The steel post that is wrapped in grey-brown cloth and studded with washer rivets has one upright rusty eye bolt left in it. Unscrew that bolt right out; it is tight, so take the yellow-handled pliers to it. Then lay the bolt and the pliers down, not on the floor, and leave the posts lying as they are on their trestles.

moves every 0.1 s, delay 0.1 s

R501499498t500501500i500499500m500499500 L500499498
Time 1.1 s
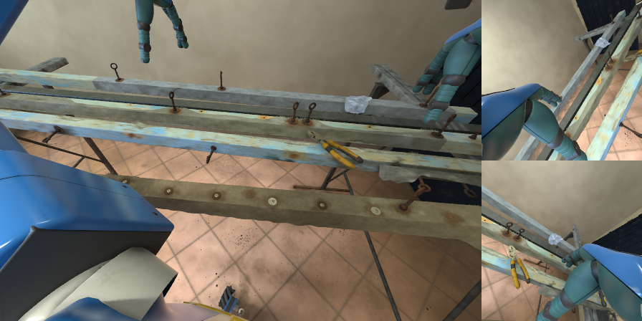C546 R585538323500600500548500588096t515488623i521606624m504606625e627518243 L463530366500600500452500412096t515512623i521394624m504394625e396531307

R498507504499504499500t500512501i500488501m500488500
R495519513497510496500t500511501i500487501
R491529521495515494500t500510501i500488501m500488500e480496533
R489532524494516493500t500506500i500495500m500495500e475489533 L500499500
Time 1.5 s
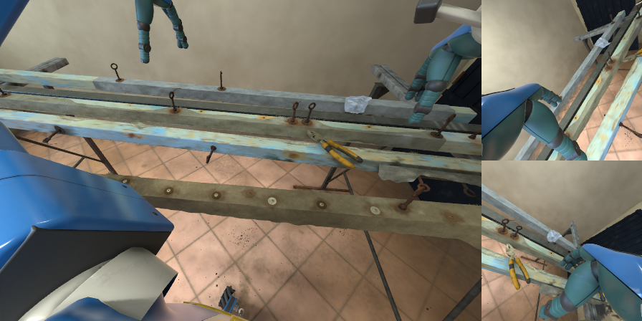C546 R584543327503600497555501584082t515498624i521594625m504596625e625518247 L463530366500600500452500412096t515512623i521394624m504394625e396531308

R489532525494517493500t500502500i500499500m500500499e471485532
R490532523495517494500t500509501i500496500m500498500e469490533
R491533521495516494500t500502500i500500499m500499500e467493532
R493536520496515494500t500509500i500495500m500496500e466495530
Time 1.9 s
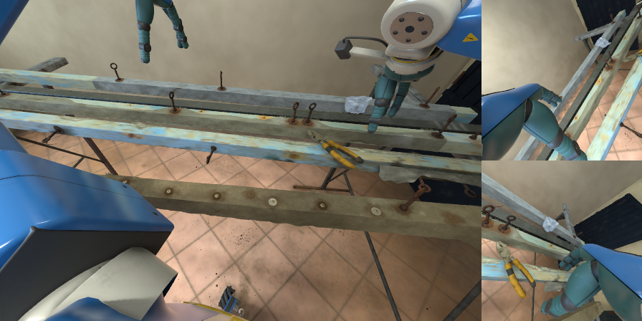C546 R580556336510599487573502568072t515504625i521589626m504593625e614514260 L463530366500600500452500412096t515512623i521394624m504394625e397530307

R495536516497512495500t500498500i500501500m500499500e471500526 L501498497
R497536510498508497500m500499500e482509520
R499536504499504499500
R500535500
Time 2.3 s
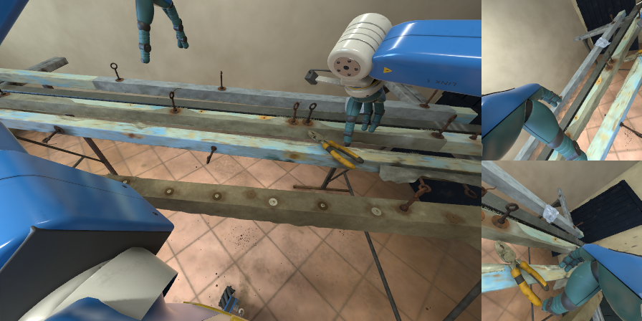C546 R578569342513597480582500557069t515505625i521589626m504591625e603514270 L463530366500600500452500412096t515512623i521394624m504394625e397531307

R501526498t500499499i500501500
R501511498
hold
hold
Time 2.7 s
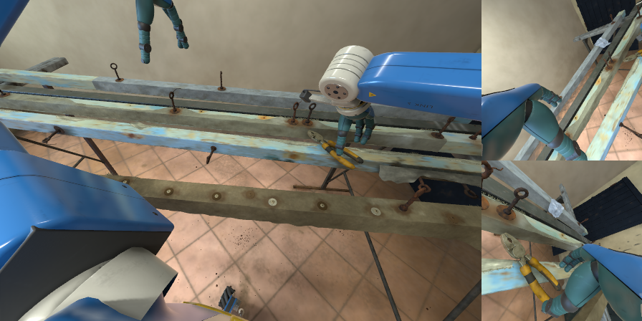C546 R578580343513597480583500556072t515504624i521590626m504590625e603519272 L463530366500600500452500412096t515512623i521394624m504394625e396531307

hold
R500499498
hold
R501503498
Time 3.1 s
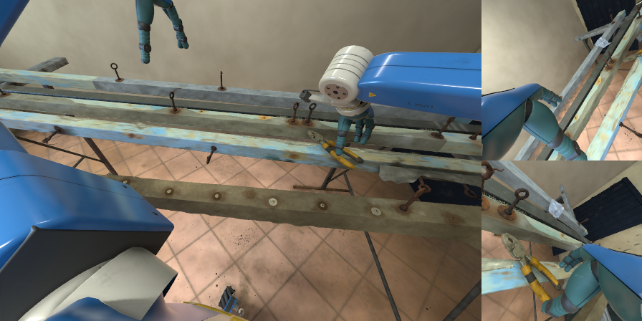C546 R578580343513597480583500556072t515503624i521590626m504590625e603519272 L463530366500600500452500412096t515512623i521394624m504394625e397531307

R502509498
R502514497
R502516497
R501513498
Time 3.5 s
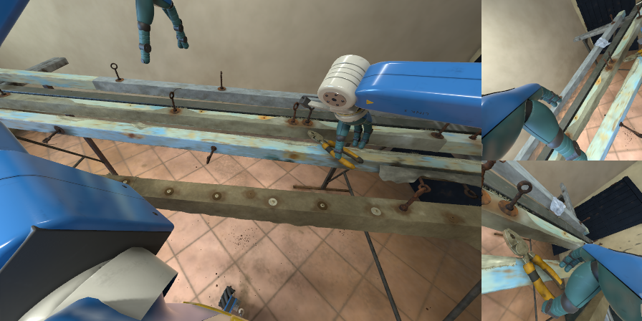C546 R579584342513597480583500556072t515503624i521590626m504590625e603521273 L463530366500600500452500412096t515512623i521394624m504394625e397531307

R501510498
R500507498
R500507498
R500505498
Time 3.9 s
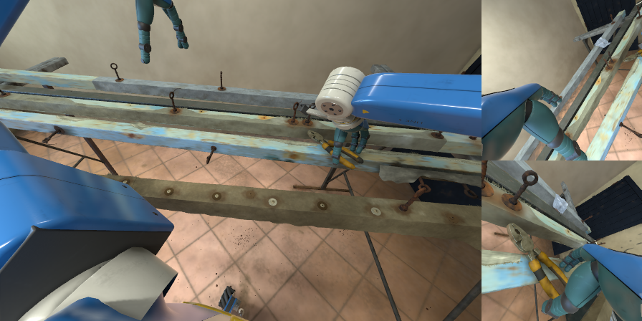C546 R579588342514597480583500556072t515503624i521590625m504590625e604523273 L463530366500600500452500412096t515512623i521394624m504394625e397531307

R501505498499500500500
Ri501499500
hold
Ri501498500
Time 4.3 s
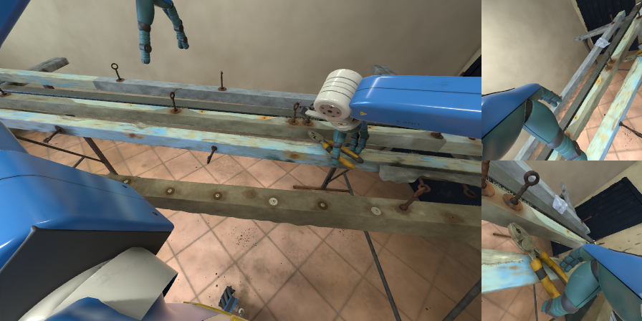C546 R579589343515597481583498556072t515503624i520591625m504590625e604524274 L463530366500600500452500412096t515512623i521394624m504394625e397531308

Rt500507500i501493500m500495500
hold
Rm500495500
Rt500505500i501493500m500495500
Rt500505500i501493501m500495500
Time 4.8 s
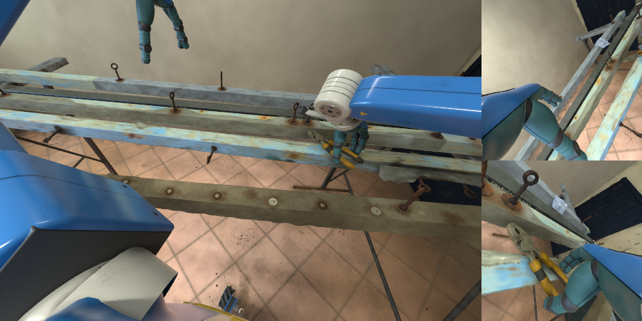C546 R579589343515597481583498556063t515509624i520589625m504586625e604523274 L463530366500600500452500412096t515512623i521394624m504394625e397531308

Rt500500501i501492501m500495500
Rt500499500m500495500
Rt500498500i500493500m500495500
Ri500494500m499500500
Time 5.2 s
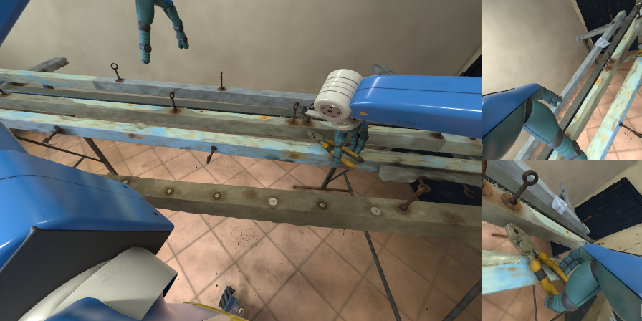C546 R579589343515597481583498556059t515511625i521589625m504580625e604523274 L463530366500600500452500412096t515512623i521394624m504394625e397531308

Rt500501500i500498500m499500500
Rt501513499i500491500m500497499
Rt501524497i500484500m501492498
Rt502528495i500478499m501490498
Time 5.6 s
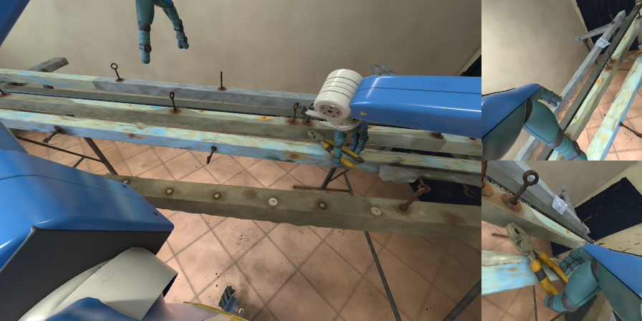C546 R579589343515597481583498556055t515514624i520589625m504579625e604523274 L463530366500600500452500412096t515512623i521394624m504394625e397531308

Rt501524495m501488497
Rt501524494i501484498m501481496
Rt500524494
hold
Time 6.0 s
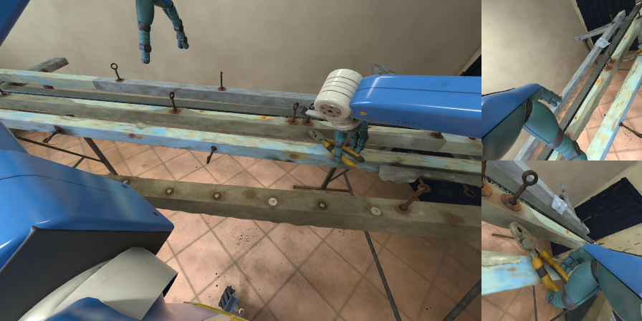C546 R579589343515597481583498556048t516518624i520581625m504581625e604523274 L463530366500600500452500412096t515512623i521394624m504394625e397531308

hold
R499501497
R499497497
R499488497
R500477498
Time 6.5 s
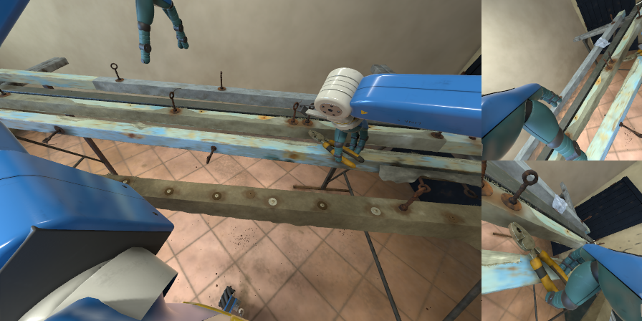C546 R579588342514597480583499556048t516517624i521580625m504580626e603523273 L463530366500600500452500412096t515512623i521394624m504394625e396531307

R500467498
R500464498
R500470498t500527494i500488499m500484496
hold
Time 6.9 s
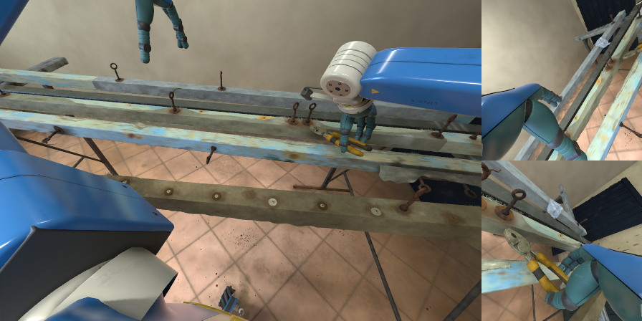C546 R579577342514597480583500556048t516516624i521579625m504579625e603518272 L463530366500600500452500412096t515512623i521394624m504394625e396531307

R500495498
hold
hold
R500498498501500500500
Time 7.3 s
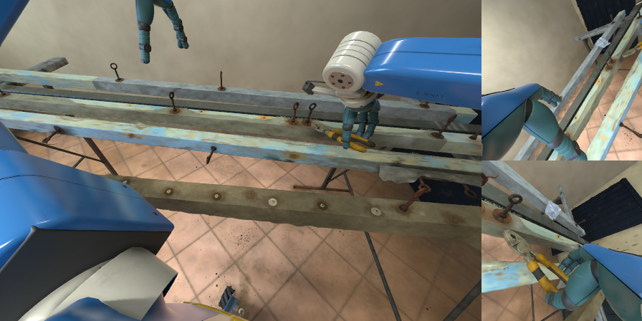C546 R579575342514597479583500556048t516516624i521579625m504579625e603517271 L463530366500600500452500412096t515512623i521394624m504394625e396531307

R500497498
R500488498
R501475498501501500500
R502468492502508500500e493481495
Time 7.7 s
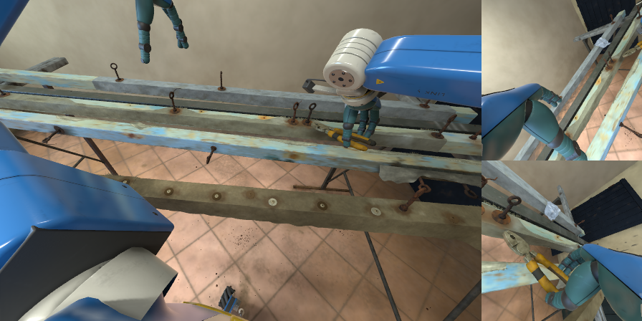C546 R579574342514597480583500556048t516516624i521579625m504579625e603516271 L463530366500600500452500412096t515512623i521394624m504394625e396531307

R504471483502517500500e489474493
R505480475503525499500e487472493
R506489472504529499500e487474493
R506496471504530499500e486475493
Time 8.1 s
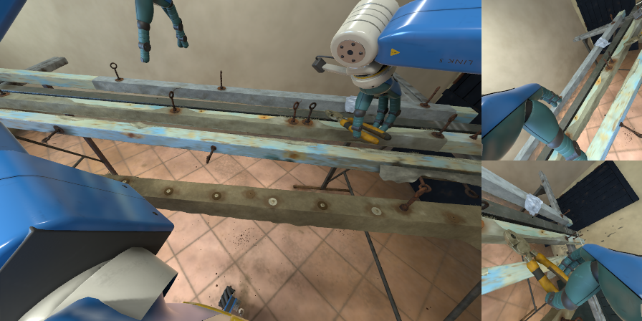C546 R580563336510598480594497534048t516516624i521579625m504579626e600507268 L463530366500600500452500412096t515512623i521394624m504394625e396530307

R506499472503530499500e483475493
R506499473503530498500e480474493
R506499473503530498500e478474492
R506498472504530499500e484480492
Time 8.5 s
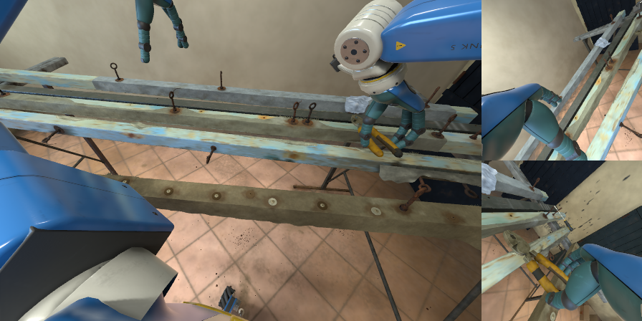C546 R582564325504598482600495492048t516516624i521579625m504579625e594496264 L463530366500600500452500412096t515512623i521394624m504394625e396530307

R505498471504530499500e495489492
R506499471504530499500e504496493
R507499472503529499500e507498493
R508499472503530499500e509497491
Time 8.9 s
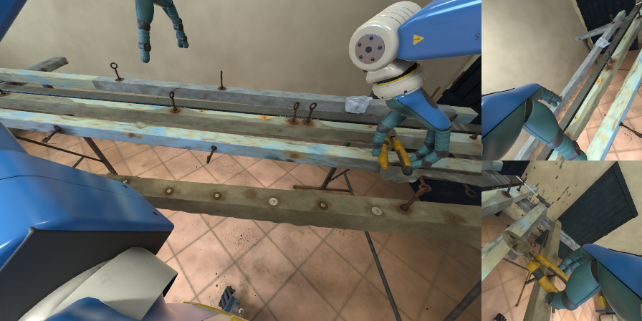C546 R584564315499599487588495453048t516516624i521579625m504579625e591490261 L463530366500600500452500412096t515512623i521394624m504394625e397530307

R506499471503530498500
R505499471504530498500
R505499471504530499500
R505501475503526499500
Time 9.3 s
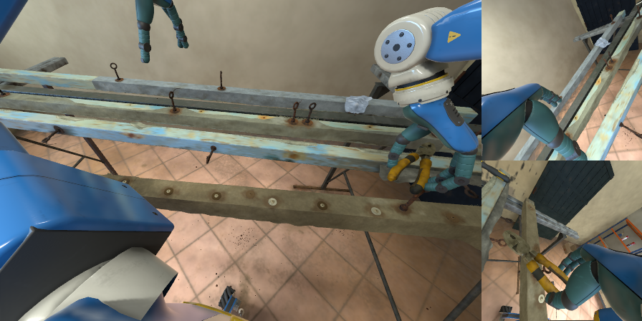C546 R586564306497600492565496424048t516516624i521579625m504579625e595489255 L463530366500600500452500412096t515512623i521394624m504394625e396530307

R504505481502519499500
R502506489501511499500
hold
hold
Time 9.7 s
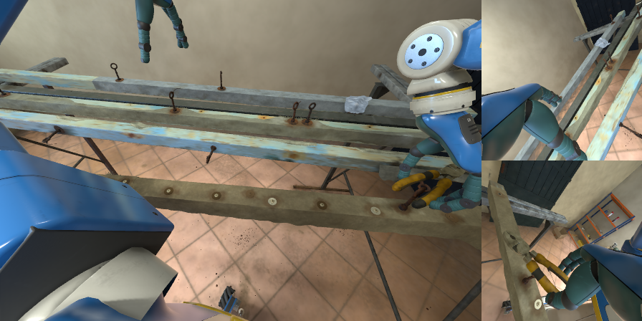C546 R587567299496600497540499408048t516516624i521579625m504579625e600488251 L463530366500600500452500412096t515512623i521394624m504394625e396530307

hold
R500498498
hold
hold
R501498497
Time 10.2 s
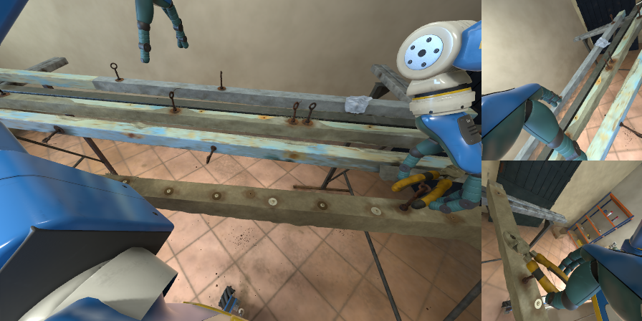C546 R587567299496600497540498408048t516516624i521579625m504579625e600488251 L463530366500600500452500412096t515512623i521394624m504394625e396531307

R501497496
hold
hold
R501498498
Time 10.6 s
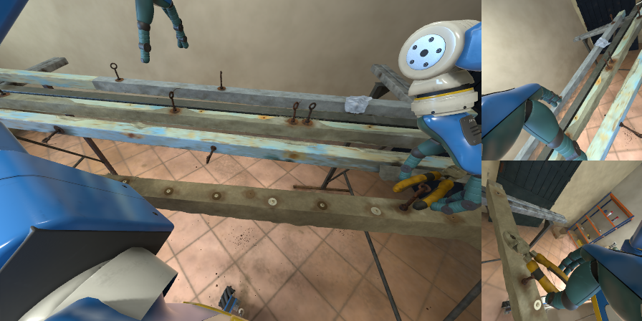C546 R587567298496600497540499408048t516516624i521579625m504579625e600488251 L463530366500600500452500412096t515512623i521394624m504394625e396531307

hold
hold
R500502499
R500507499e497502506
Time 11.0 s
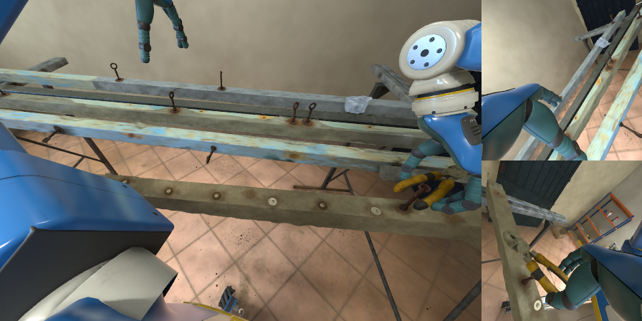C546 R588567298496600497540499408048t516516624i521579625m504579625e600488251 L463530366500600500452500412096t515512623i521394624m504394625e396530307

R499511499e497503508
R499511499500501500500e498504507
R499510498
R498508497
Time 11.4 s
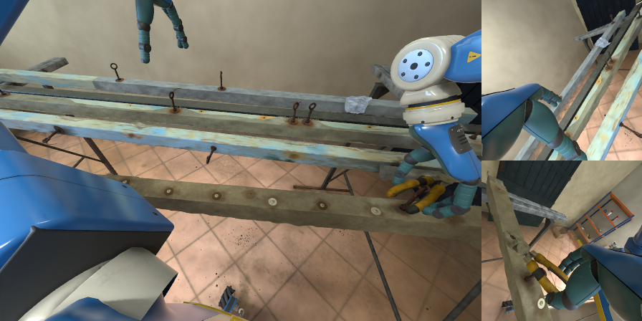C546 R587571299496600496540498408048t516516624i521579625m504579625e600489253 L463530366500600500452500412096t515512623i521394624m504394625e396531307

R495504496
R491501494
R491498494500499500500
R493498494500497500500
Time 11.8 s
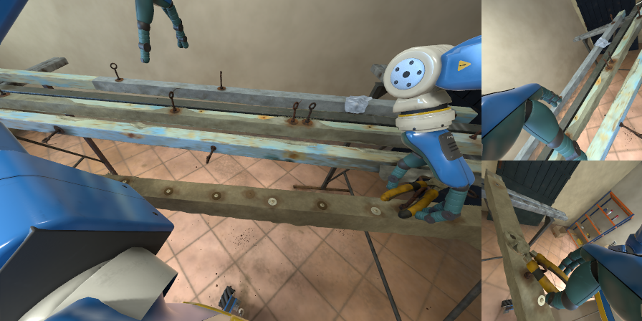C546 R585574297496600496540498408048t516516624i521579625m504579625e599490253 L463530366500600500452500412096t515512623i521394624m504394625e396530307

R497498494500493500500
R501498493500489499500
R503498492500486500500
R504498491501486500500
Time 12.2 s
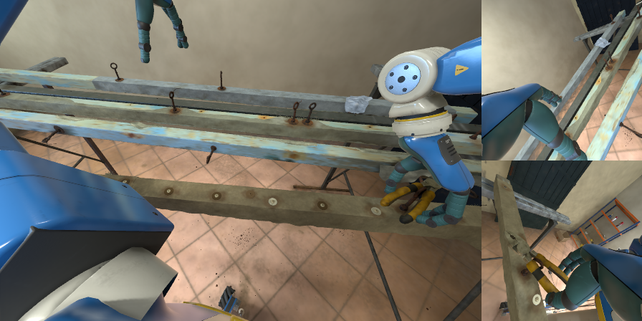C546 R584574296497600495550498413048t516516624i521579625m504579625e599489253 L463530366500600500452500412096t515512623i521394624m504394625e396530307

R504498491501486500500
R504498492500485499500
R504498492500485499500e500495493
R506498491500485500500t497529493m501487497e501495492
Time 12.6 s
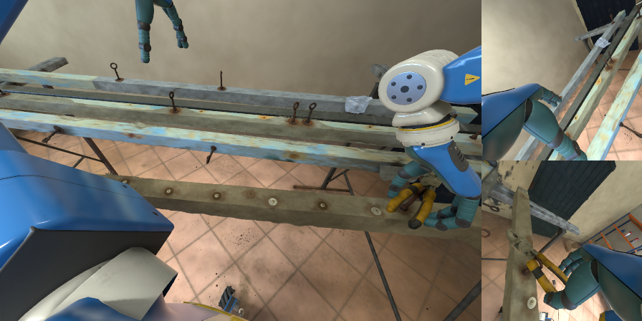C546 R585574293498600495566498425048t519514625i521577625m504577625e601488250 L463530366500600500452500412096t515512623i521394624m504394625e397530307

R508498490500485500500
R509499489500484500500t493530493i500491498m501490498
R510499488500484500500
R510499488500484500500t489532493m501492499
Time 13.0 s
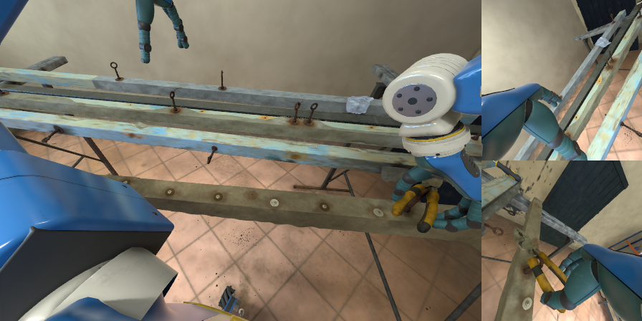C546 R587574291499600495579498439049t523511625i520577625m503574625e603486245 L464530366500600500452500412096t515512623i521394624m504394625e398530306

R510499488500484500500
R510499489501484501500t487535493i501491499
R509498489500484501500
R509498488500484500500t486537492i501490499m502488497
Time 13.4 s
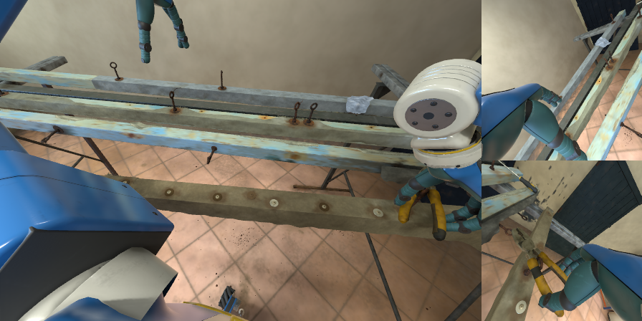C546 R589574290500600494589498454056t523507625i520579625m503577626e605486241 L464530366500600500452500412096t515512623i521394624m504394625e397530306

R509498488500484500500
R509499488500484500500t484539492e507499486
R509499488500483501500e507499485
R509498488500483501500
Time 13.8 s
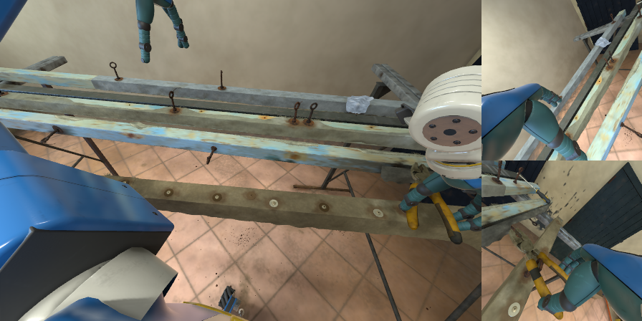C546 R592574289502600495597497475063t523504625i522581625m504581626e608486236 L464530365500600499452500412096t515512623i521394624m504394625e397530305

R507498488500487501500t483541492i500488499
hold
hold
hold
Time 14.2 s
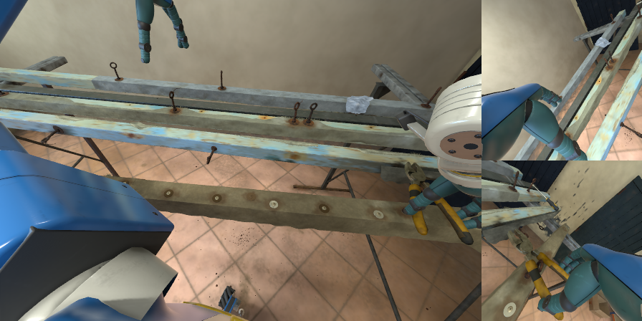C546 R594574288502600495599497487065t522503625i522583626m505583626e610486232 L464530366500600500452500412096t515512623i521394624m504394625e397530306

hold
R499499491499505501500
R496499492500512501500
R494499493500515501500
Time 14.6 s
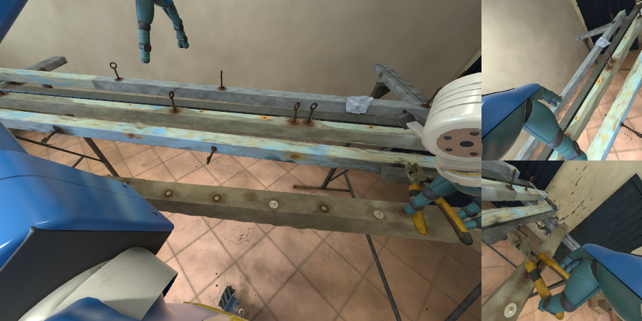C546 R593574288502600495598497482065t520504625i522583626m505584626e609486233 L464530366500600500452500412096t515512623i521394624m504394625e397530306

R493498494500514501500
R493498494499513501500
R493498494499512501500t487537492m501481496
R494498494500511501500
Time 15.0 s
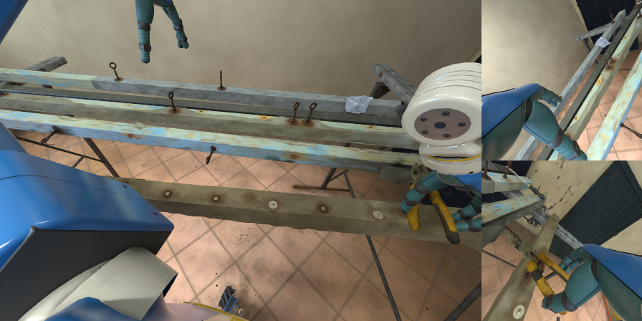C546 R591574289501600495593497464059t517508625i522582626m505583626e606486238 L463530366500600500452500412096t515512623i521394624m504394625e396530306

R495498494500510501500i500487498
R494498494500509501500e494500508
R494498495500509501500e494500508
R495498495500509501500e495501508
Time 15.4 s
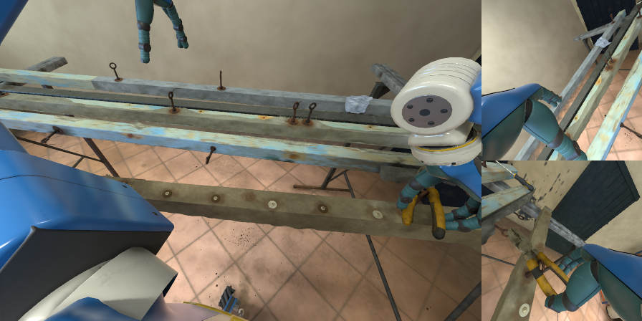C546 R588574290500600494586497449038t508521623i523576625m506573625e603486242 L463530366500600500452500412096t515512623i521394624m504394625e396531306

R496500499500509501500t511517496i498486498m498490499e496502509
R498501502500509501500i498487498m498492500
R499501503500507500500t509487507i499500502m499500503
R500499502500504500500t502486507i500503503m500500503
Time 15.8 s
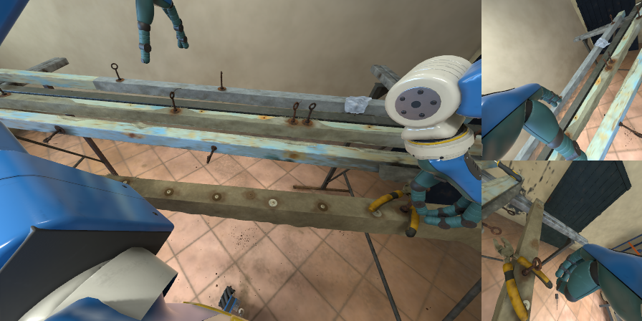C546 R587574291498600495579498438000t515547617i520559622m504559623e602486246 L463530366500600500452500412096t515512623i521394624m504394625e397531308

Rt500489506i501502503m500499502
Rt500499502i501497501m500496501
Rt500504501i500494500m500494500
Rt500505500i500493500m500494500
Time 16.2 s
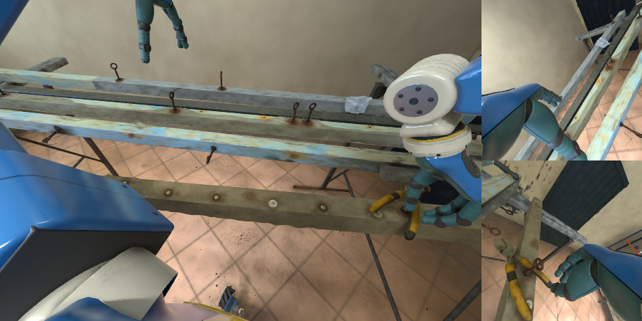C546 R587574291498600495577498437011t515535624i521562626m504559626e602486246 L463530366500600500452500412096t515512623i521394624m504394625e397531307

Rt500506500i500493500m500494500
Rt500506500i500493500m500495500
R501496500t500490500i500508500m500511500
R503490501t500476500i500518500m500521500
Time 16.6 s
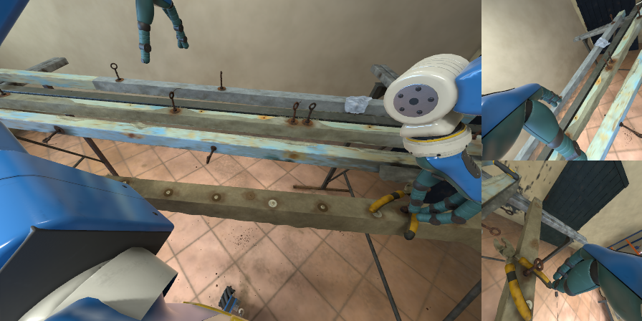C546 R587574291498600495577498437000t515540625i521555626m504552626e602486246 L463530366500600500452500412096t515512623i521394624m504394625e396531307

R505483503t501471500i500529500m500534500
R507481505t500469499i500525500
R508483507499501500500i500521499
R511486510498501501500m500510499
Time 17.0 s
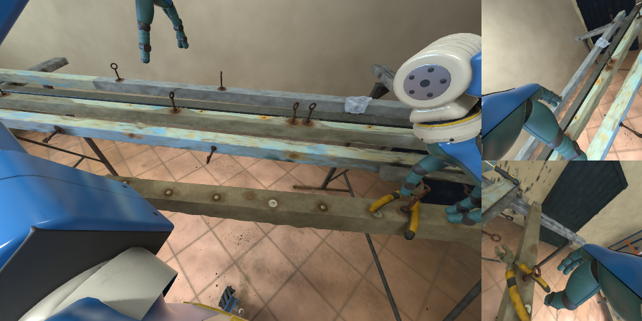C546 R589568294498600495577498437060t516509625i521583626m504585626e602486245 L463530366500600500452500412096t515512623i521394624m504394625e397531308

R513490512497501502500
R514495513496502502500
R515498514496502502500
R515500513496502502500
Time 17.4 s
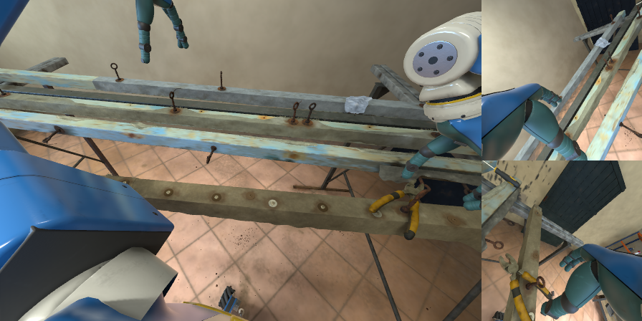C546 R594565299496599490576497435076t515501624i521592625m504592625e602487247 L463530366500600500452500412096t515512623i521394624m504394625e396531307

R514502513496502502500
R512506511496502502500e497510516
R510509510497501502500
R508513507498501501500
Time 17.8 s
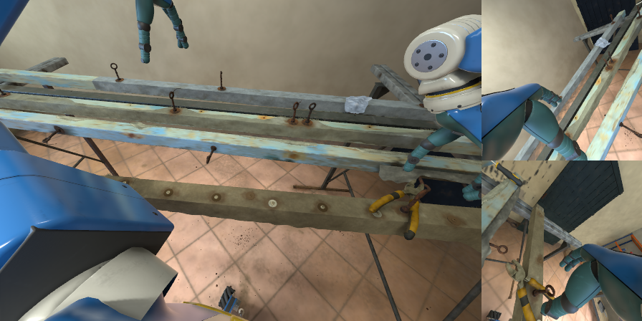C546 R599567304492598484574495433076t515501624i521592625m504592625e602491252 L463530366500600500452500412096t515512623i521394624m504394625e396531307

R505515503
R503517500
R501517499500500500500
R501517498
